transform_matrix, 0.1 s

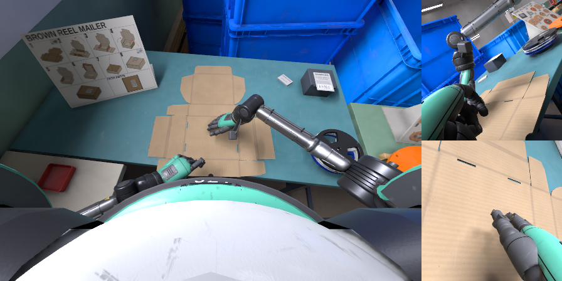R 384 -82 21, -13 -27 -95, 48 83 -30, 30, tips 55 104 74, 27 143 97, 4 154 101, -18 145 97, -40 123 86. L 215 50 77, 25 -44 -87, -55 67 -49, 29, tips 16 -16 107, 16 -78 108, 6 -43 74, -10 -40 66, -22 -39 60. Base. Head 0 63. Camera 66 -1 627, 44 0 -90, 0 -100 0
right matrix: -0.870 0.476 -0.126 0.384 0.492 0.828 -0.271 -0.082 -0.025 -0.297 -0.954 0.021; gripper: 0.030; thumb: 0.055 0.104 0.074; index: 0.027 0.143 0.097; middle: 0.004 0.154 0.101; ring: -0.018 0.145 0.097; little: -0.040 0.123 0.086
left matrix: -0.795 -0.554 0.246 0.215 -0.601 0.670 -0.435 0.050 0.076 -0.494 -0.866 0.077; gripper: 0.029; thumb: 0.016 -0.016 0.107; index: 0.016 -0.078 0.108; middle: 0.006 -0.043 0.074; ring: -0.010 -0.040 0.066; little: -0.022 -0.039 0.060
base: 0.000 0.000 0.000
head: 0.001 1.101

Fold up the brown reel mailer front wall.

right matrix: -0.880 0.434 -0.191 0.376 0.475 0.806 -0.354 -0.087 0.001 -0.402 -0.915 0.006; gripper: 0.015; middle: 0.012 0.134 0.119; ring: -0.018 0.144 0.098; little: -0.040 0.122 0.085
left matrix: -0.789 -0.566 0.237 0.216 -0.610 0.677 -0.412 0.054 0.073 -0.470 -0.880 0.072; gripper: 0.030; index: 0.016 -0.078 0.107; middle: 0.007 -0.043 0.074; ring: -0.010 -0.040 0.065; little: -0.021 -0.039 0.060
base: 0.000 0.000 -0.001
